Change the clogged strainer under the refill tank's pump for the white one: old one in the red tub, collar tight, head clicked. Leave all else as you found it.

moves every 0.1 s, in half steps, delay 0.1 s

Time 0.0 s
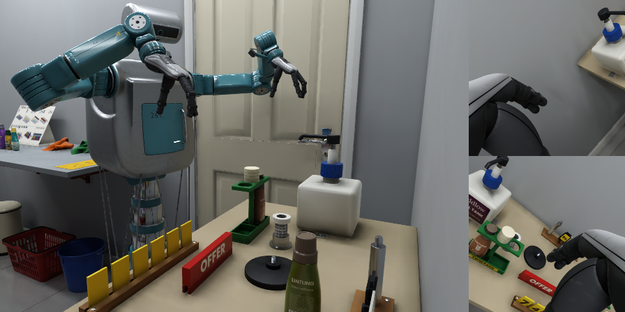C510 R463508453500600500580500440096t515488623i521606624m504606625e381495452 L545497554500600500420500560096t515512623i521394624m504394625e528483634

hold
B502497501
B509491505
B518482510
B526473515
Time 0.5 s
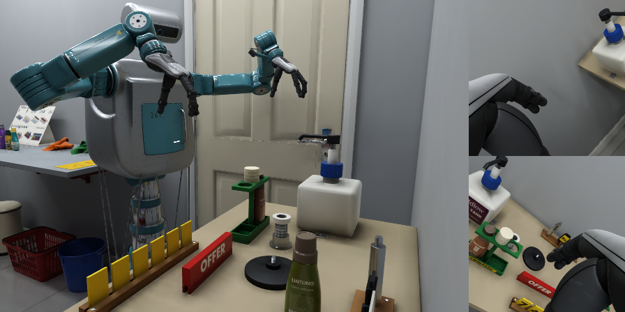C510 R466508449500600500581500441096t515488623i521606624m504606625e384495447 L546497551500600500419500559096t515512623i521394624m504394625e528483630

B533466519
B538461522
B541458524
B543456525
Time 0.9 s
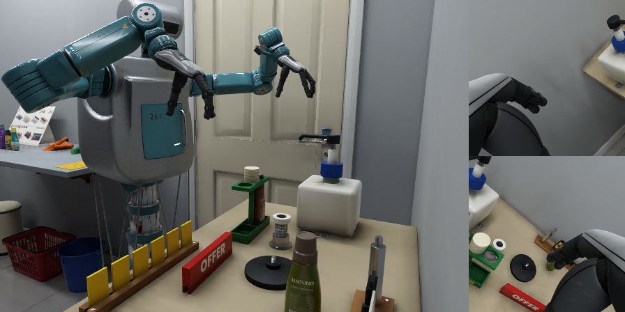C510 R478508430500600500584500446096t515488623i521606624m504606625e397495422 L551497537500600500416500554096t515512623i521394624m504394625e527483615

B544456524
B542457523
B538461522
B532467519
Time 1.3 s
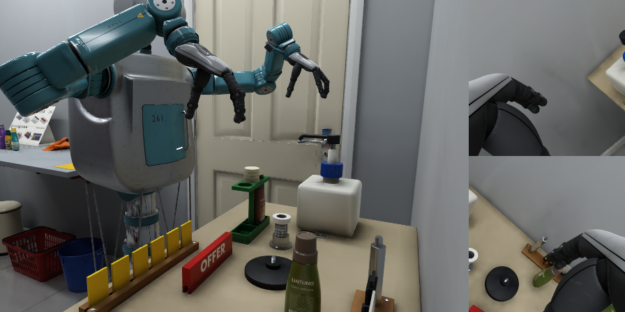C510 R493509408500600500588500453096t515488623i521606624m504606625e412495395 L559497520500600500412500547096t515512623i521394624m504394625e529483597

B525474515
B517482510
B509491505
hold
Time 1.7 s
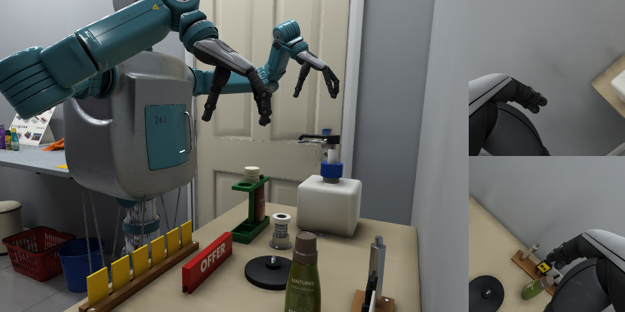C510 R501509399500600500590500456096t515488623i521606624m504606625e420495384 L562497514500600500410500544096t515512623i521394624m504394625e530483589

hold
hold
hold
hold
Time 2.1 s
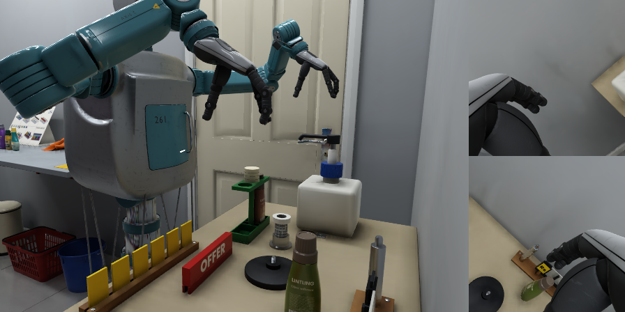C510 R500508400500600500590500456096t515488623i521606624m504606625e420495384 L562497514500600500410500544096t515512623i521394624m504394625e530483589

hold
hold
R519500521500492500500t500502501i500498501m500497500 L503508497500510500500t500498501i500502501m500503500
R539500543500482500500t500508501i500492501m500492500 L507516493500520500500t500492501i500508501m500508500
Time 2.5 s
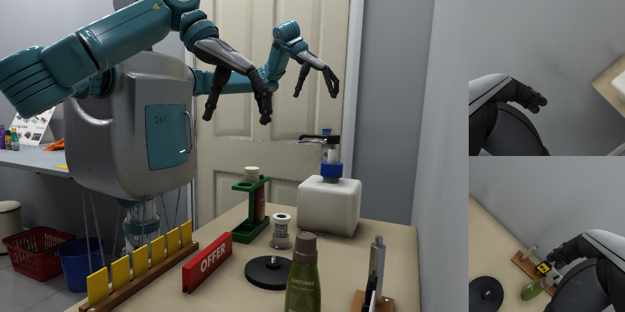C510 R501508401500600500591500458096t515488623i521605624m504606625e422496384 L562497514500600500412500547096t515512623i521395624m504394625e530483590

R557500562500476500500t500511501i500489501m500488500 L511522491500530500500t500489501i500511501m500512500
R565498573500472500500t500512500i500488500m500488500 L512526490500534500500t500488500i500513500m500512500
R571500579500468500500t500506501i500498500m500499500 L511526488500536500500t500488500i500511500m500512500
R573500580500468500500t501524500i500486501m500493500 L511526486500538500500t500494500i500503500m500502500
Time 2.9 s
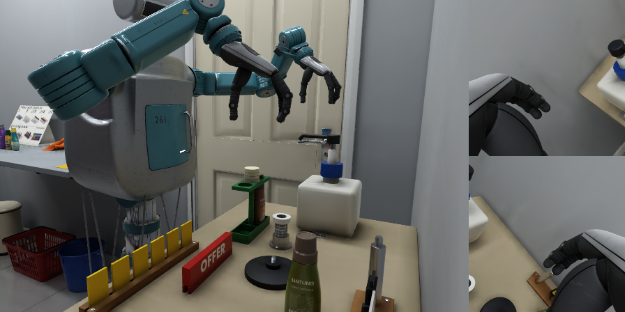C510 R515508416499600500597501477077t515501624i521592625m504593625e437496390 L564502512500600500425500566072t515497624i521410625m504409625e529487591

R573500580500468497500t500503500i500497500m500496500 L512526487500536500500t501476499i500514500m500509499
R571500582500468497500t501517499i500489500m500493500 L512528487500536500500t500497500i500503500m500504500
R571498582500468500500t499491499i500504499m500499500 L511528488499538501500t500483498i500511499m500508499
R573500580500468500500 L511526488497538500500t499508500i500496500m500500501
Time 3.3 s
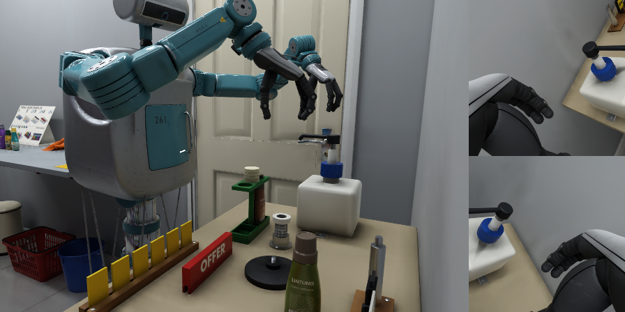C510 R530508434500600500600500500057t516515625i521584626m504588625e452495399 L567508509500600500446500584052t516484624i521419625m504416625e530490590

R573500580500468500500 L511526488499536499500
R570500580501468499500t500496500e559482559 L510524487500534500500i500495500
R567498578501470499500 L508522488500528500500m500499500
R564498569500472497500 L507516493500522500500
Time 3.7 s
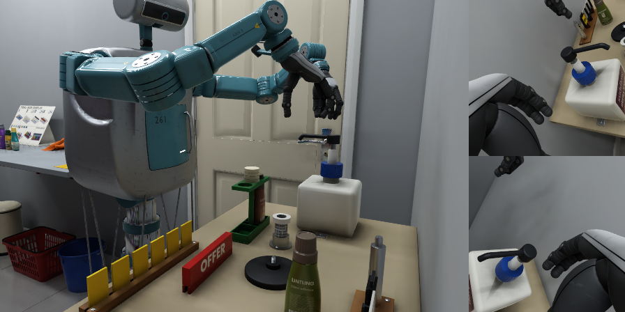C510 R545508451499600500597501524070t515504624i521589625m504589625e466492413 L569513506500600500468500595060t515491624i521416625m504415626e530493587

R554500560500476497500 L503508497
R538500544501482499500 L501504499500504500500
R520500522501490499500 L500500500
R507498507
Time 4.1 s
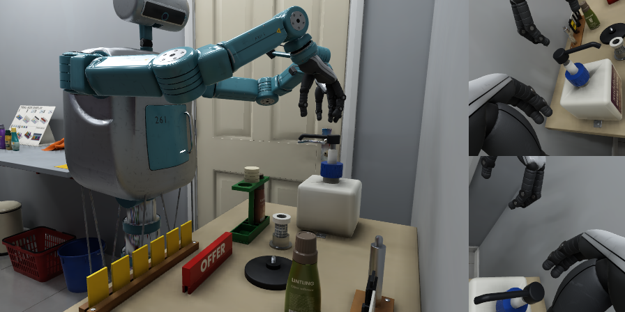C510 R553508461500600500593500537070t515504625i521589625m504589625e472489423 L570515506500600500474500596061t515491624i521416625m504415626e531494585

R500500500
hold
R501504499t500502500i500497500m500497500
R515514495t500504500i500495500m500495500
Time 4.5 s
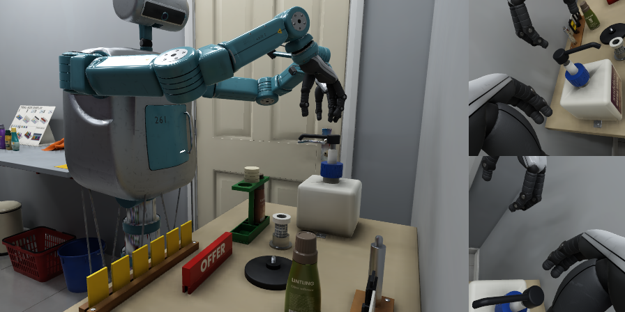C510 R554508460500600500593500537069t515505625i521589625m504588625e472489423 L570514506500600500473500596061t515491624i521416625m504415626e531494586

R530528492500502500500t500504500i500495500m500495500
R538538492t500504500i500495500m500495500
R538544489497502500500t500504500i500495500m500495500
R525542494499502499500t500504500i500495500m500495500
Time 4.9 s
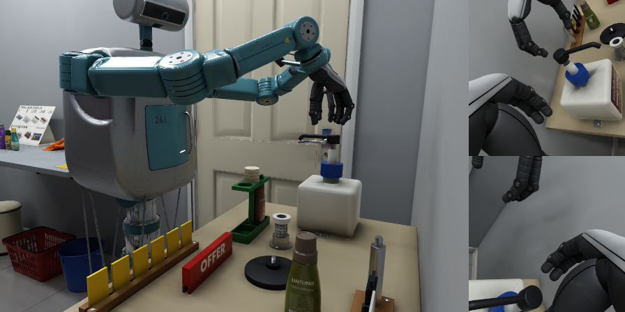C510 R561516459500600500593500536057t515510625i521582625m504582625e474491428 L570514506500600500473500596061t515491624i521416625m504415626e531494586

R511538497t500504500i500495500m500495500
R504536498t500504500i500495500m500495500
R501530499t500504500i500495500m500495500
R500518500500502500500t500504500i500495500m500495500
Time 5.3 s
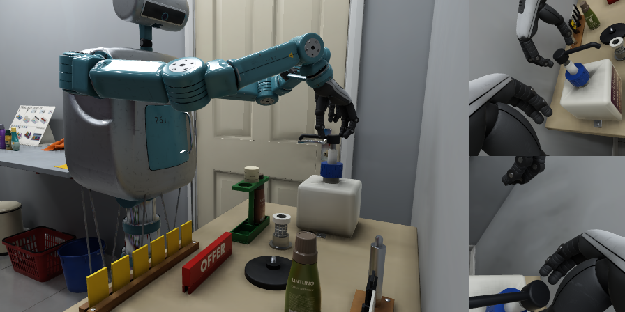C510 R562523458500600500594500535046t515514625i521576625m504575625e474495429 L570514506500600500473500596061t515491624i521416625m504415626e531494586

R500506500t500504500i500495500m500495500
R500500500500500500500t500504500i500495500m500495500
Rt500505500i500495500m500495500
Rt500505500i500495500m500495500
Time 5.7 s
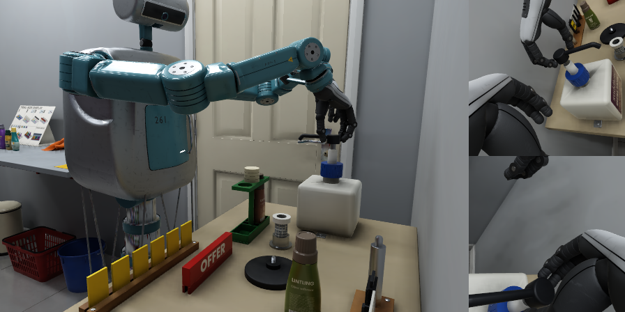C510 R562524458500600500594500535035t515519625i521569625m504569625e474495428 L570514506500600500473500596061t515491624i521416625m504415626e531494586

Rt500505500i500495500m500495500
Rt500505500i501500500m500495500
Rt500505500i500501500m500500499
Rt500501500i500498500m500499500
Rt501515496i499488497m500493497
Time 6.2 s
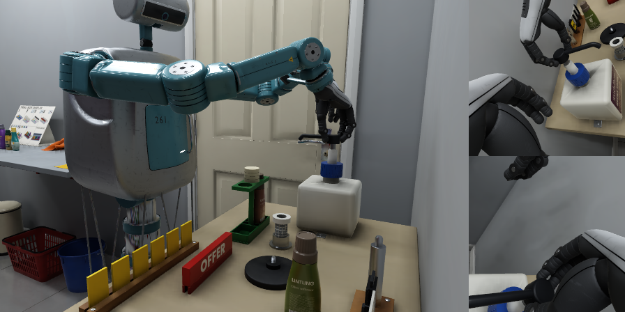C510 R562524458500600500594500535028t515524625i521568626m504567626e474495429 L570514506500600500473500596061t515491624i521416625m504415626e531494586

Rt503529490i499479493m500487495
Rt503534486i499476491m500486494
Rt502527490i499481493m501489496
hold
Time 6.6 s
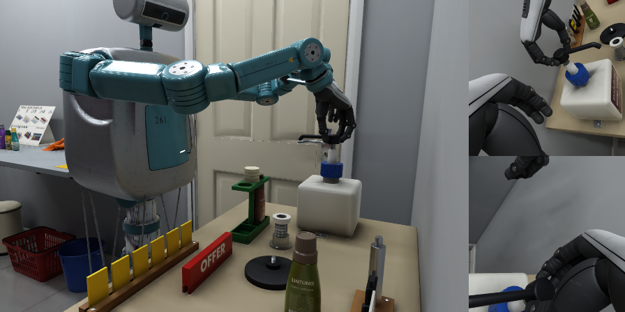C510 R562524458500600500594500535023t516527624i521565625m504565625e474495429 L570514506500600500473500596061t515491624i521416625m504415626e531494586

R500498500
Ri499482494
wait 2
R500496500t502529490i499481493m500489496
R500494500t503532487i498478492m500487495
R499490501500506500500t503536484i498476490m500486494
R500486500500514500500t503538483i498475489m501486494
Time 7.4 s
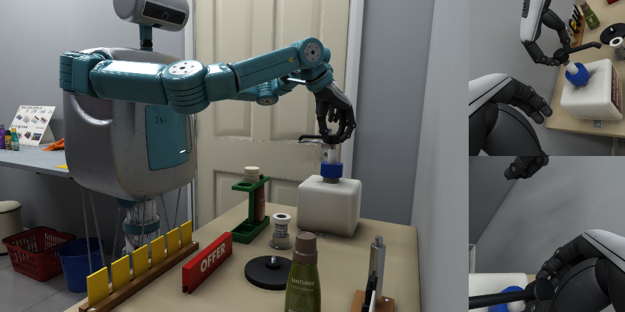C510 R562524458500600500594500533023t516527624i521565625m503564625e474495429 L570514506500600500473500596061t515491624i521416625m504415626e531494586

R500482500500522500500
R500476500499524499500
R500466500500520497500
R500462500500514497500
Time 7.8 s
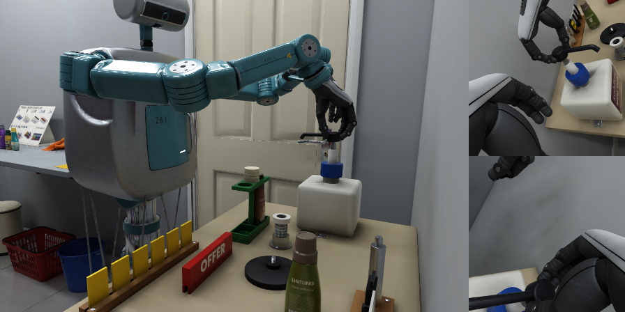C510 R562520458501600500598499518023t515526624i519564625m504564625e474493428 L570514506500600500473500596061t515491624i521416625m504415626e531494586

R499470501500508500500t504536485i501478492m501488495
R500468500t502529489i501483494m500490496
R500480500t502527490
Ri499484494
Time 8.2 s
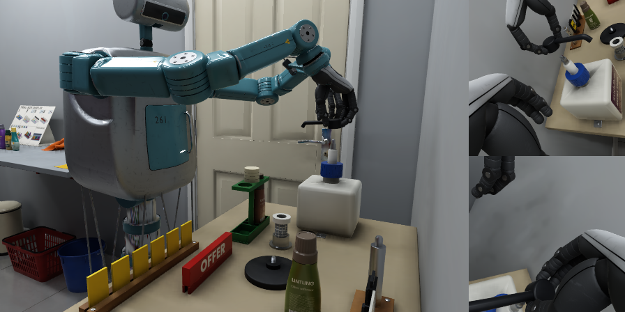C510 R562514458501600500599499515023t515526624i521564625m503564625e475490429 L570514506500600500473500596061t515491624i521416625m504415626e531494586

hold
R500500500
R498500496e501492496
R495504470500504500500 L500500500
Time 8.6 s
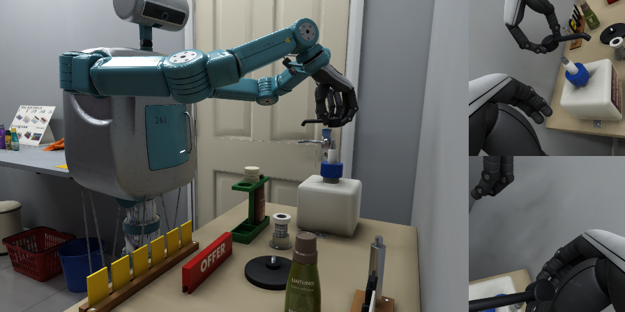C510 R562514458500600500599500515023t515526624i521564625m503564625e475489429 L570514506500600500473500596061t515491624i521416625m504415626e531494586

R492508442500510500500
R489514415501514501500
R488516400500516500500 L498500496
R486520393500516500500 L497502475500496500500
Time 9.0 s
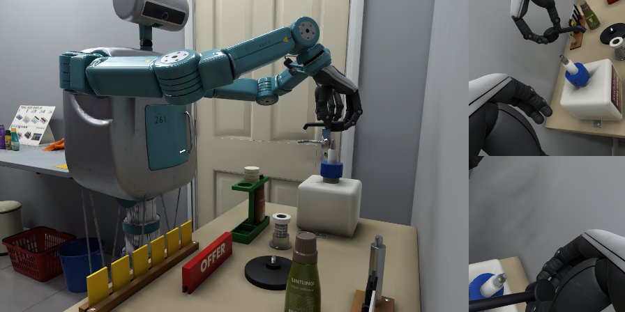C510 R560516442500600500600500506023t515526624i521564625m503564625e471491420 L570514506500600500473500596061t515491624i521416625m504415626e531494585

R485528394500514500500 L492504448501492499500
R488544400500514500500 L487506424501490499500e511492447
R489564413499514501500 L485508408500488500500e510492438
R491584437499510501500 L485508403500486500500
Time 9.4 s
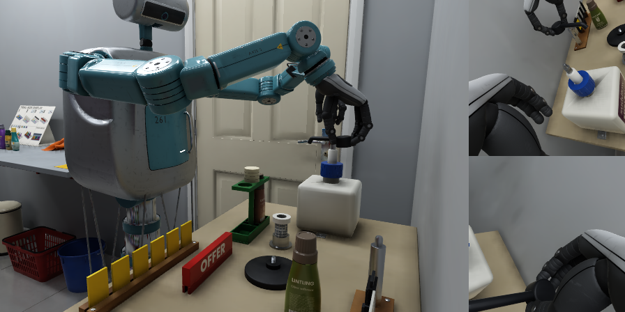C510 R558525421500600500600500495023t515526624i521564625m503564625e465496412 L567516491500600500466500594061t515491624i521416625m504415626e533493575

R495600459500506500500 L483508399499486499500
R497610480e483548495 L483508399499486499500
R498612493 L483512399500486500500
R499610499 L484518404500488500500
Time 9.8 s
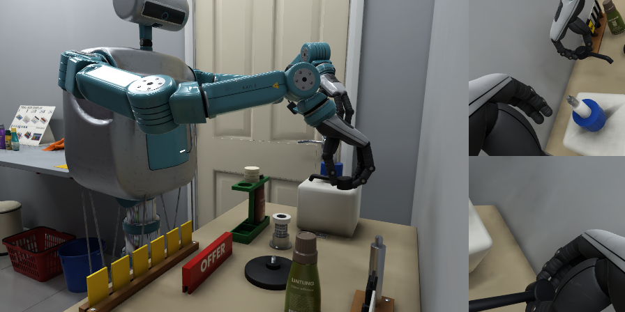C510 R557548415500600500600500492023t515526624i521564625m503564625e461506411 L564518470500600501457499590061t515491624i521416625m504415626e533492557

R501610501 L487532415499490499500
R500606500 L493558449499492499500
R501598501 L497580483
R501576501t501528490m501491496 L500580500
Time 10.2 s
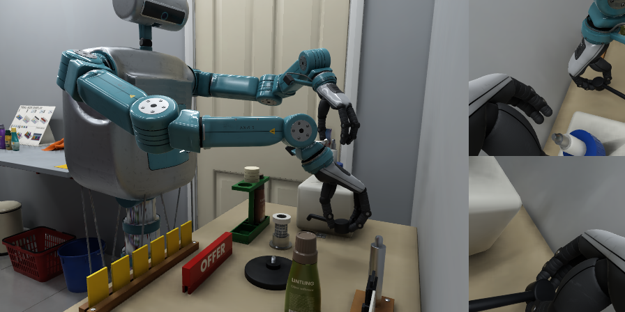C510 R557570415500600500600500492023t515526624i521564625m503564625e461516417 L562529458500600501452499588061t515491624i521415625m504415626e531496547

R500554503t502529489i500482494m501490496 L501566501e497530511
R499536499i500483494 L500552500
R500524500t502527490m501490496 L500542500
R500512500i499484494 L500526500
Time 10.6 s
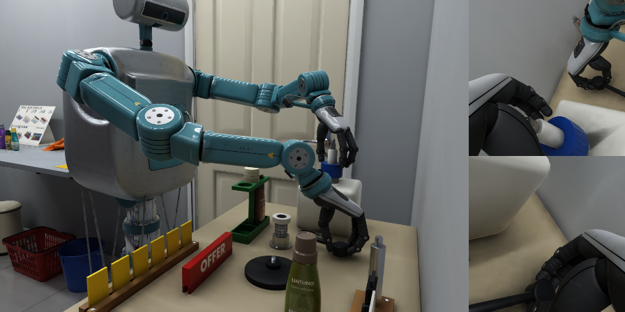C510 R557579415500600500600500492023t514526624i522564625m504564625e462519420 L562541458500600500452500588061t515491624i521415625m504415626e530502548

hold
Rt503529489i498483494m501489496
Rt503529490i498484495m501490496 L500498500
Rt504531488i499482493m501489495
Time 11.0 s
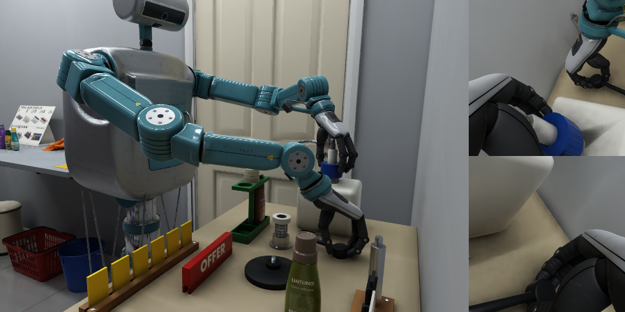C510 R557579416500600500600500492023t514526624i521564625m504564625e462519420 L562542458500600500452500588061t515491624i521415625m504415626e530503548

Rt505535486i499479492m500487495
Rt505538483i499477490m500485494
R500502500i498477491
L501500501
hold
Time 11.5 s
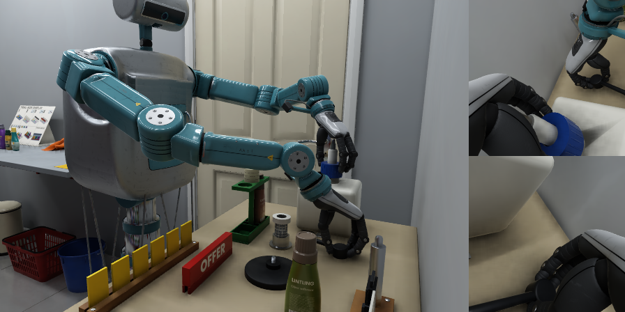C510 R557579416500600500600500492022t514527624i521564625m503564625e462519420 L562542458500600500452500588061t515491624i521415625m504415626e530503548

hold
hold
Rt503520494i500487496m501492497 Lt500494500i500505500m500505500
Rt500499500i500499500m500499500
Ri500501500m500501500 Li500505500m500505500
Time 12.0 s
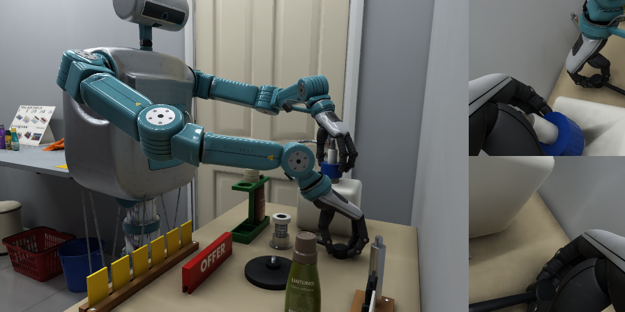C510 R557579416500600500600500493023t514526624i521565625m503565625e462519420 L562542458500600500452500588056t515489624i521418625m504417626e530503548

Rt500499500i500502500m500502500 Lt500496500i500505500m500505500
R500498500t500499500i500502500m500502500 L500500500500498500500t500501500i500505500m500506500
R500492500t500498500i500502500m500502500 Li500499500m500506500
R500476500t501493500i500509500m500508500 L500500500500492500500t501495499i500503499m500502499
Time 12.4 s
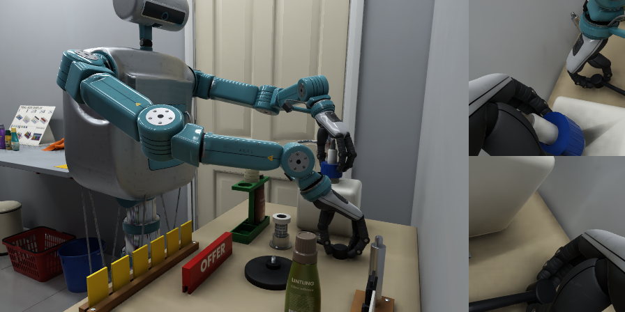C510 R557579415500600500600500492029t513524624i521567625m503567626e462519420 L563542458500600500451500587050t515487624i521422626m504423626e530503548

R500458500500498500500t501489500i500514500m501513500 L500498500500482500500t502482497i500511498m500504498
R500438500500492500500t501485500i500517500m501517499 L499498501500470500500t502471494i499518497m500509497
R501426501500486500500t501487500i500513500m501514499 L500498500500456500500t504469493i499520496m500512497
R500414500500482500500e499460475 L500498500500438500500t506469493i499521496m500513497
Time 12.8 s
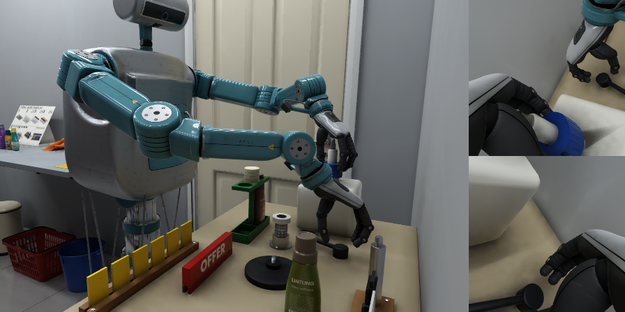C510 R557569416500600500600500496057t514511624i521584625m504583625e461515416 L562542458500600500438500579046t511484624i522423625m504423625e530503547

R500406500500478500500 L501498501500424500500t508468493
R497402497500480500500 L501498499500420500500t505468492
R493404493500482500500 L500498497501420499500
R486412486501488501500 L500498497501426499500e476488438
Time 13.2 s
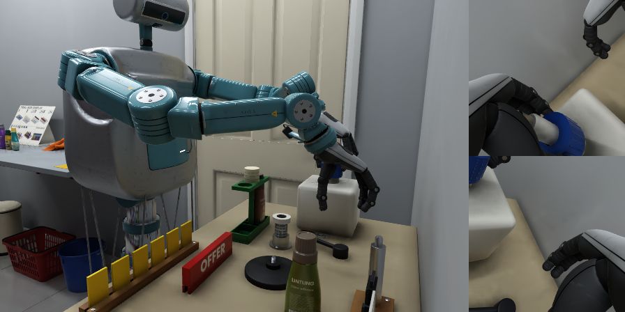C510 R557550415500600500599500511068t515505624i521588625m504588625e461506411 L563542458499600500407499536045t514485624i522424625m504425625e526502537

R481422479 L500500497499436499500
R481438482500498500500 L500500497499462499500
R487454485 L501498499500486500500
R494476492
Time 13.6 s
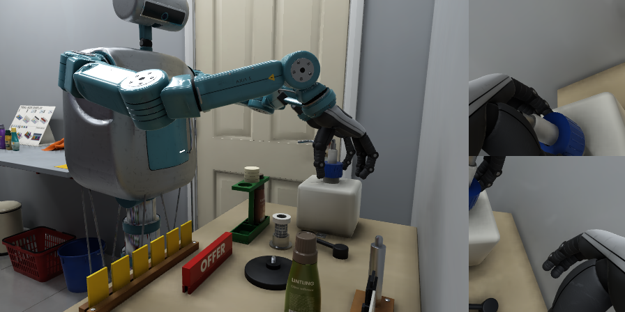C510 R553534412500600500599500515068t515505624i521588625m504588625e459501407 L563542458500600500400500499045t514485624i522424625m504425625e523501530

hold
hold
hold
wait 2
R472490498 Lt503483497i499510498m500506498
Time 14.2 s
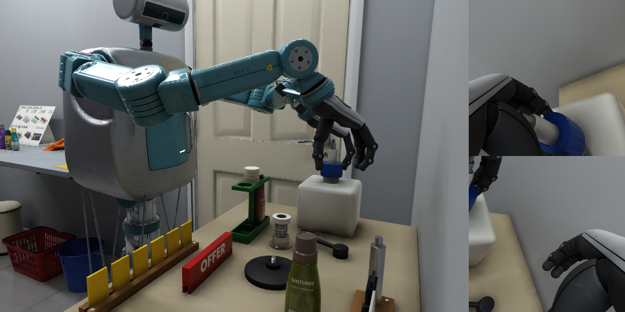C510 R553532411500600500599500515068t515505624i521588625m504588625e459500407 L563542458500600500400500498045t514485624i522424625m504425625e523501530

R445476494 Lt500501500i500501500m500501500
R423466491e436500445 L504498498500500497500i500499500m500499500
R416464492 L510496498t500501500i500498500m500498500
R426468493 L513496501500502494500t501500500i500497500m500497500
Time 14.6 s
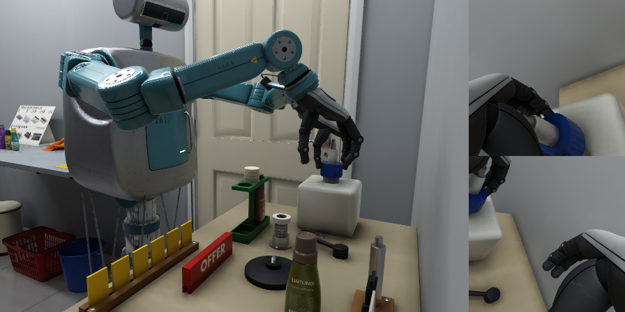C510 R540527410501600499599499515068t515505624i521588625m504588625e447501396 L563542458501600500400501498050t513489624i522423625m504424625e523500530

R445476494 L516496498500502494500t501499500i500497500m500496500
R470486496 L521498481500504497500t501501500i500493500m500492500
R490496499 L526498464500506500500t502498500i500495500m500494500e481474459
L537498464500508500500t503493500i499497500e479466458
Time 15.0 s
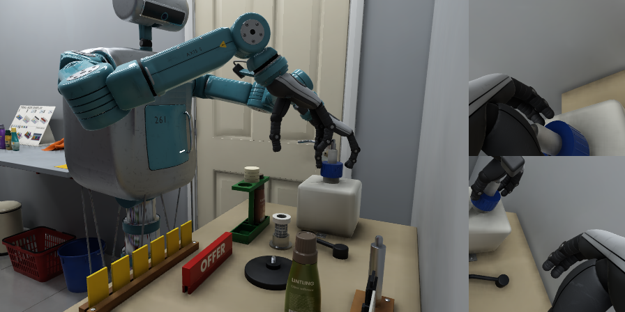C510 R530522409501600499599499515068t515505624i521588625m504588625e441500393 L566541456503600500400503501066t513499624i522418626m504418626e521498526

L549498478500508500500t503489500i499499500e481468465
L554498499500506500500t500488500e488476483
L551498519499508499500t497488500e507488507
L538500536500508500500t494491500e525498538
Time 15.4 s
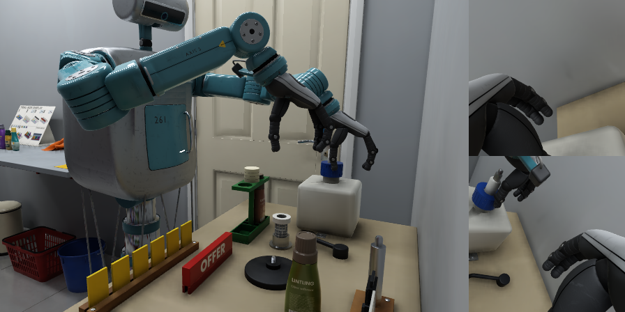C510 R530523408500600500599500515068t515505624i521588625m504588625e441500393 L575541451503600500400503505060t522491624i521416625m504416625e519493521

L521502548500508500500t492495500
L498502548500510500500t493500500
L478500543500510500500t494503500
L462500528500508500500t498506500
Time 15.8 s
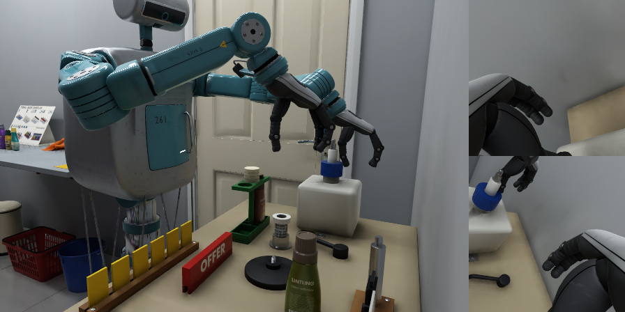C510 R531523409500600500599500515068t515505624i521588625m504588625e441500393 L578540461504600500401504511053t514483624i521416625m504416625e527494535

L452500512501508501500t500507500
L449500490500508503500t502509501
L454500470500508503500t504508501
L468498453500508500500t506507501
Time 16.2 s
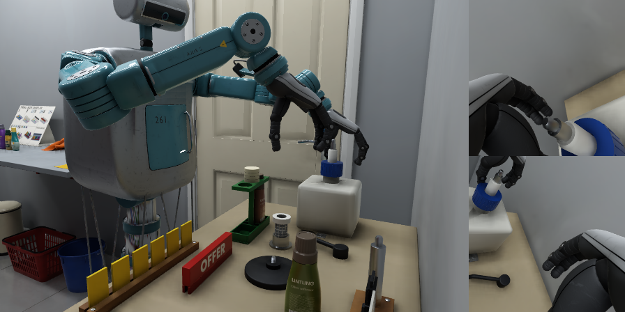C510 R531522409500600500599500515068t515505624i521588625m504588625e441500393 L569540463504600500401504517059t509489624i521416625m504416625e528496539

L484498444500508500500t509502500
L509498445500506500500t510497501
L527500451500506500500t509493501
L543498469499508499500t505490501
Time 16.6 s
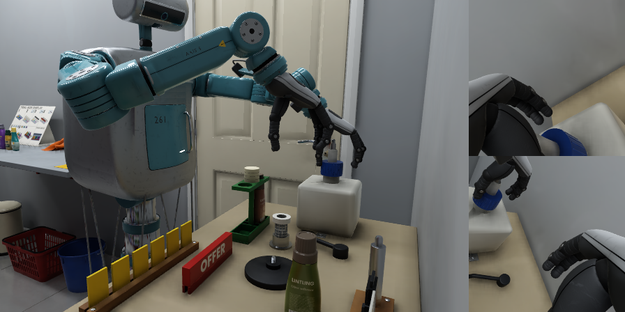C510 R530522409500600500599500515068t515505624i521588625m504588625e441500393 L567540452503600500403503522070t517500624i521416625m504416625e523495528

L552498489499508499500t501488500
L551498510499506499500t498489500
L543498527500508500500t494491500
L528500543500508500500t492495500
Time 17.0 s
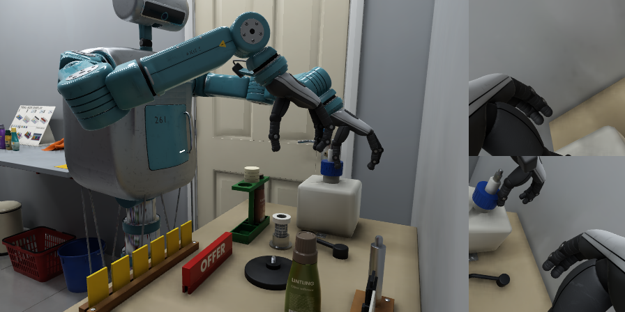C510 R530523408500600500599500515068t515505624i521588625m504588625e441500393 L576540450503600499404503527057t525488624i521416625m504416625e523494527

L508500549500508500500t490499500e533502564
L484500546500508500500t491503499e533502567
L467500535500508500500t493507500
L454502517500508500500t496509500
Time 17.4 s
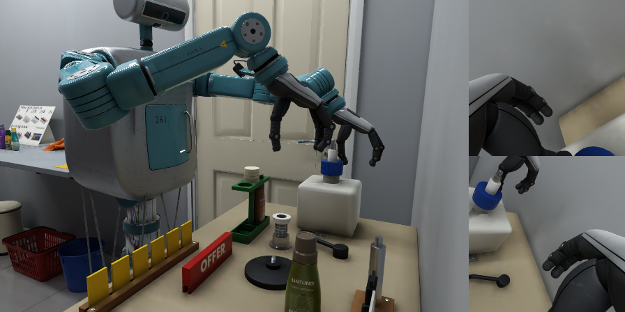C510 R531523409500600500599500515068t515505624i521588625m504588625e441501393 L576539460503600499405504532051t514481624i521416625m504416625e529495540

L449500498500510500500t499510500
L453498477500510500500t502509500
L462498458500508500500t505507500
L479498447501506501500t508503501
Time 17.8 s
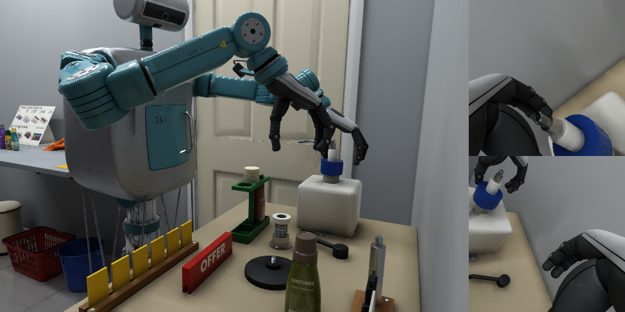C510 R531522409500600500599500515068t515505624i521588625m504588625e441500393 L567539459504600499408504538063t507494623i521416625m504416625e529496541

L497498442500506500500t510498501
L523498447499508499500t510494501
L540500461499508499500t506491501
L551498485500506500500t501489500
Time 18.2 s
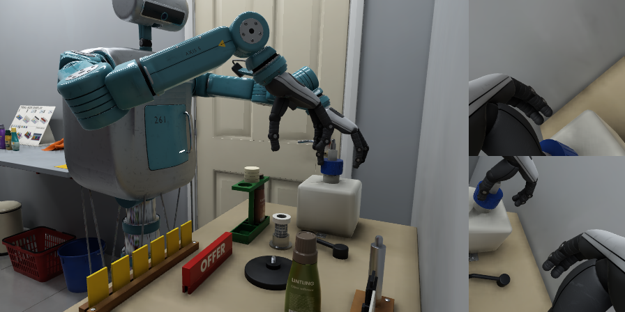C510 R530522408500600500599500515068t515505624i521588625m504588625e441500393 L567539449503600499410503544069t519499624i521416625m504416625e524495530

L552498503500506500500t498489500
L547498523500508497500t494491500
L535500539500508497500t491496500
L515500548499508499500t490500500e530502559
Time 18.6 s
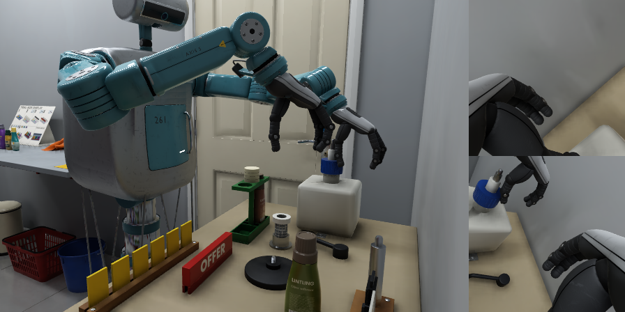C510 R531523408500600500599500515068t515505624i521588625m504588625e441500393 L576539450503600499412503548053t522484624i521416625m504416625e525494531

L493500548500508500500t491505500
L471500539500510500500t493508500
L457500525500510500500t496510500
L451500505500508500500t500510500
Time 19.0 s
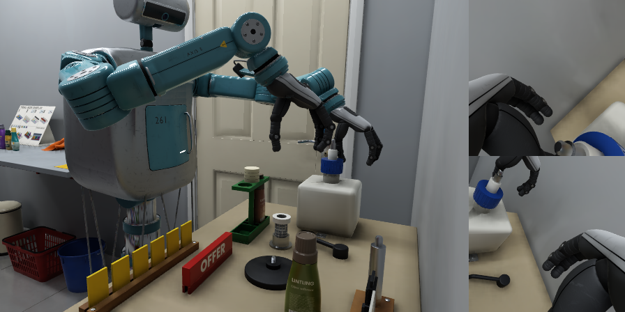C510 R531523409500600500599500515068t515505624i521588625m504588625e441501393 L574538459503600498415504553053t510484624i521416625m504416625e530495544

L450498486500508500500t503509500
L460498464501508501500t505506501
L472500451500506503500t507503501
L494498445499506501500t508498501
